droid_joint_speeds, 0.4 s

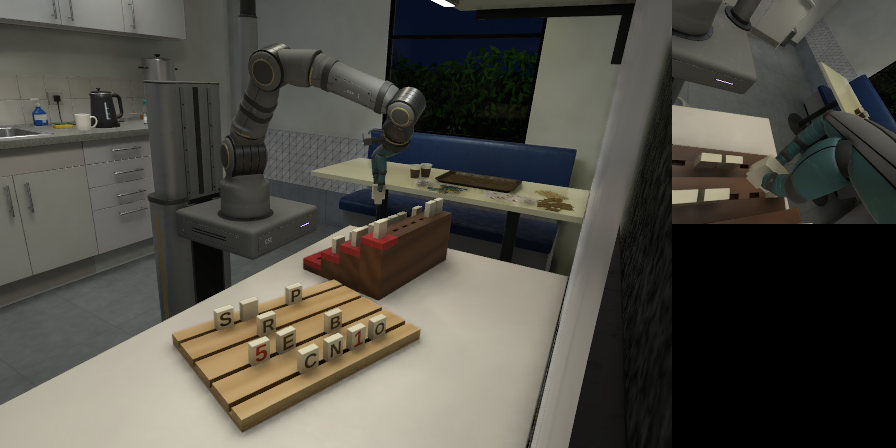R joints 26 28 36 86 14 93 -126, 419 74 1034, 0 0 -100, -69 73 0, 3, tips 13 28 104, 13 50 106, 5 37 56. Torso joints 550. Base. Camera 848 -833 1274, -49 81 -32, 85 52 4

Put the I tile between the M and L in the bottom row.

[-0.38, 0.26, 0.17, 0.06, -0.49, 0.06, -0.50, 1.00, 0.000, 0.000, 0.000, -0.001, -0.001, 0.000, 0.000, 0.000, 0.007, 0.000, 0.000, 0.000, 0.000]
